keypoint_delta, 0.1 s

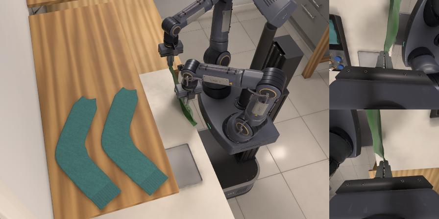R 67 1241 1146, 2 100 -7, -95 0 -30, 2. L 137 1238 911, -1 100 3, 95 -1 31, 2. Base. Camera 1466, 3 82 57, 100 -3 0

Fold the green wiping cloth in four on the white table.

R479518493495501498503501501 L480518494494501498503500501
